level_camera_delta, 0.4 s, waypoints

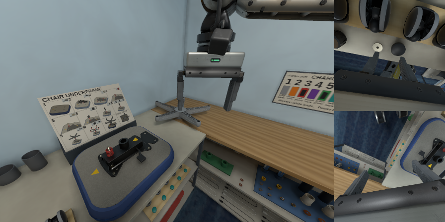R 95 117 261, 0 100 0, -100 0 3, 110. L -381 466 13, 13 99 -10, 66 -1 75, 51. Base. Head 2 27. Camera 548, 0 46 89, 100 0 0

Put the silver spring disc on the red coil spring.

R500500500 L485524460498477499500 B500500500
